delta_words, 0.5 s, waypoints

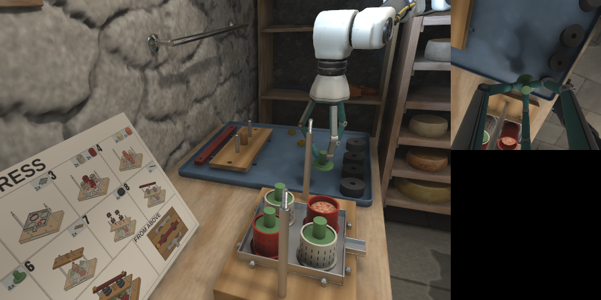R 224 351 665, 0 100 0, 87 0 -50, 16, tips 0 -14 199, 13 8 199, -12 7 199. Base. Camera 453, -3 43 90, 100 6 0

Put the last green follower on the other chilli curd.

R left 8 up 122 near 61 ccw 11 close 15t500512496i483491493m516490493
